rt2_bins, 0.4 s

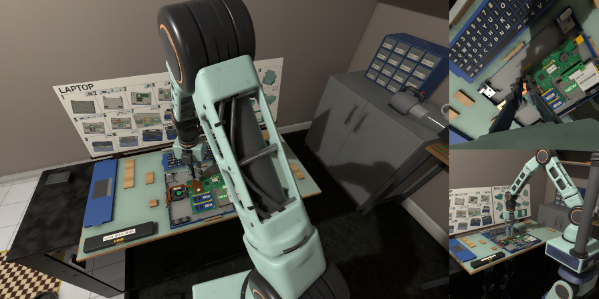R 479 120 56, 0 -1 -100, -38 -92 1, 10. Base. Camera -3 117 685, 68 -16 -72, -23 -97 0

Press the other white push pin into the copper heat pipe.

0 128 128 124 128 128 128 255 128 128 128
